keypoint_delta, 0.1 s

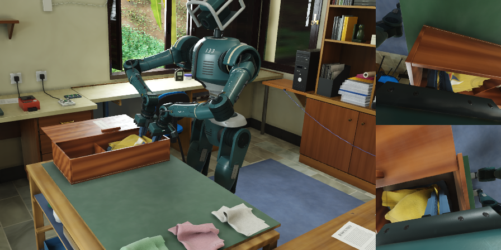R -212 673 1787, -24 96 18, 80 9 59, 6. L -138 673 1690, -31 90 31, -80 -7 -60, 6. Base. Camera 764, 1 32 95, 100 -3 0

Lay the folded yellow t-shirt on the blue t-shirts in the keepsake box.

R499500501490499491516501510 L500501500488499491514501510
